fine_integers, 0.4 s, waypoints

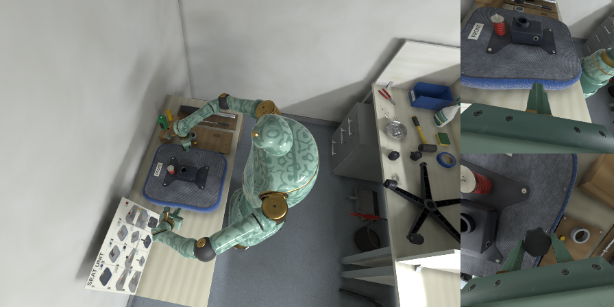R 495 -240 147, 1 1 -100, 42 -91 0, 51. L 492 160 150, -24 -70 -67, -95 33 0, 0. Base. Camera 263 524 1517, -3 -47 -88, -100 -2 4
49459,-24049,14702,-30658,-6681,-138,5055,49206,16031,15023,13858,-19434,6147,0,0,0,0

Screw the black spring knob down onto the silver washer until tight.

54951,-14439,18501,-29654,-10186,-238,4086,49189,16042,15032,13856,-19431,6153,1,0,5,0
